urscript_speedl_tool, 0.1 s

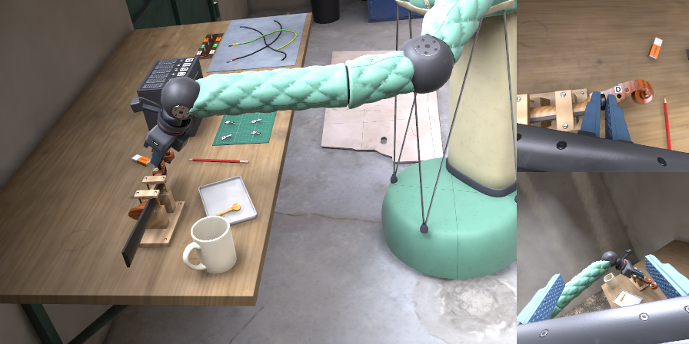R -109 341 1505, -40 7 -91, -88 24 41, 110. L -350 713 1141, -50 82 26, 45 0 89, 8. Camera 1643, -9 57 82, 99 16 0

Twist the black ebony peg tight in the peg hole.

speedl(in_tool([0.000, 0.000, 0.000, 0.00, 0.00, 0.00]), a=5) # right
rq_move(0) # right
speedl(in_tool([0.000, 0.000, 0.000, 0.04, 0.00, 0.00]), a=5) # left
rq_move(249) # left
